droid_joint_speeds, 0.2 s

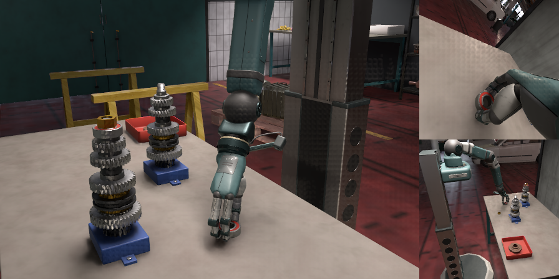R joints -32 99 62 -19 0, 555 321 795, 0 0 -100, 85 52 0, 47, tips 15 16 124, 21 79 126, 4 77 125. Torso joints 936. Base. Camera 983 873 1201, -54 -78 -31, -82 58 -2

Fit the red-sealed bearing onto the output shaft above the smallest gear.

[0.00, 0.00, 0.00, 0.00, 0.00, 0.57, 0.000, -0.006, 0.000, 0.000, -0.018, 0.000, 0.000, -0.001, -0.002, 0.000, 0.000, 0.000, 0.00]
